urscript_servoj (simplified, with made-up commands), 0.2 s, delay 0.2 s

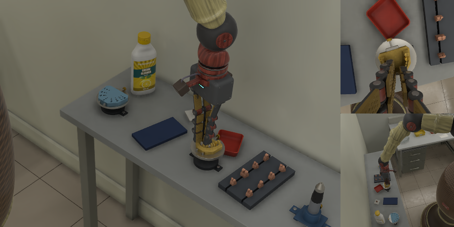R joints 53 43 38 73 0 26 -18, 395 -482 93, 0 0 -100, -58 -82 0, 9. Torso joints 271. Camera -582 -682 947, 75 22 -63, 32 -95 5
servoj([0.9242, 0.7421, 0.6561, 1.2821, 0.0014, 0.4537, -0.3104])
rq_move(238)
set_torso([0.271])

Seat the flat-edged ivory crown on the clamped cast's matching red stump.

servoj([0.9242, 0.7427, 0.6572, 1.2820, 0.0032, 0.4502, -0.3123])
rq_move(253)
